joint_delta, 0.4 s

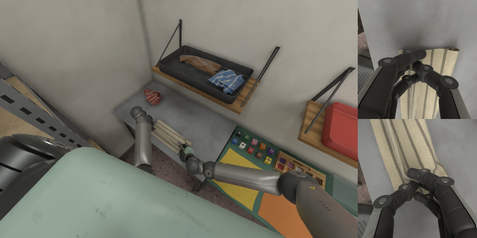R joints 47 13 -112 90 7 -51 141, 431 128 44, 53 42 -74, 81 -51 29, 0, tips 0 -6 145, 23 -6 144, 0 10 149, -23 -1 144. L joints 10 -10 34 90 23 -81 106, 497 398 42, 25 -5 -97, 93 -28 25, 0, tips 0 1 143, 23 4 144, 0 -13 151, -23 2 144. Torso joints 852. Base. Head 23 54. Camera 122 29 829, 53 22 -82, 39 -92 0

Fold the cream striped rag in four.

R494497489507520490490500t500512494i500499500m500487495r500500500 L495491521503490508488500t500490494i500501500m500518493r500500500 B500500500 E499500
